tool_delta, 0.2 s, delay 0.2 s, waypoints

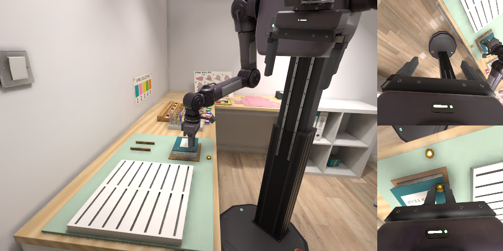R 22 400 764, 0 100 0, -26 0 -97, 21. L 228 44 421, 6 98 17, -61 -10 78, 110. Base. Camera 465, 1 36 93, 100 -3 0

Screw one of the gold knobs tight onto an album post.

R501501500500500504507 L500500500 B500500500
